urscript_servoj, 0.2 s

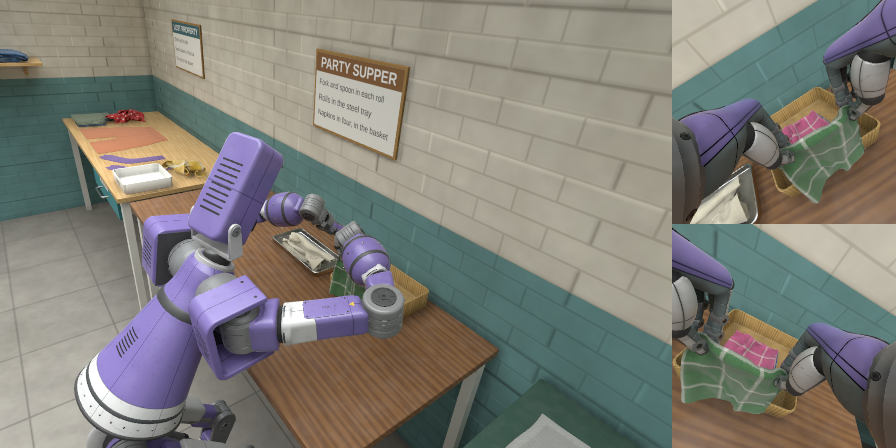R joints 129 36 -87 107 60 -79 79, 585 -63 182, 7 11 -99, 100 -7 6, 0, tips 15 35 124, 17 51 125, 4 50 124, -12 47 121. L joints 113 36 -65 106 57 -82 59, 584 56 183, 3 -16 -99, -99 13 -5, 0, tips 16 -36 125, 21 -50 125, 5 -50 125, -13 -47 122. Torso joints 341. Base. Camera -220 -844 937, 57 68 -46, 79 -61 7
servoj([2.2521, 0.6344, -1.5120, 1.8684, 1.0399, -1.3866, 1.3817]) # right
rq_move(255) # right
set_thumb([0.015, 0.035, 0.124]) # right
set_index([0.017, 0.051, 0.125]) # right
set_middle([0.004, 0.050, 0.124]) # right
set_ring([-0.012, 0.047, 0.121]) # right
servoj([1.9646, 0.6280, -1.1429, 1.8476, 0.9978, -1.4313, 1.0367]) # left
rq_move(255) # left
set_thumb([0.016, -0.036, 0.125]) # left
set_index([0.021, -0.050, 0.125]) # left
set_middle([0.005, -0.050, 0.125]) # left
set_ring([-0.013, -0.047, 0.122]) # left
set_torso([0.341])
set_base([0.000, 0.000, 0.0000])

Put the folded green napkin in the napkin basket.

servoj([2.2256, 0.6063, -1.5155, 1.7730, 1.0416, -1.3470, 1.3245]) # right
set_thumb([0.018, 0.058, 0.115]) # right
set_index([0.019, 0.036, 0.119]) # right
set_middle([0.004, 0.045, 0.122]) # right
servoj([1.9507, 0.5953, -1.1515, 1.7518, 0.9933, -1.3918, 0.9833]) # left
set_thumb([0.018, -0.060, 0.115]) # left
set_index([0.019, -0.036, 0.119]) # left
set_middle([0.004, -0.045, 0.123]) # left
